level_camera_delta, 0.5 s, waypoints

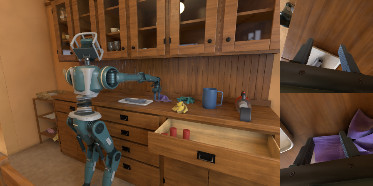R 177 394 1630, 0 100 0, 66 0 75, 56. L -310 270 1672, 1 100 0, 25 0 97, 56. Base. Camera 599, -1 20 98, 100 3 0

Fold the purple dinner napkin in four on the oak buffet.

R501504501500501500500 L500500500 B500500500
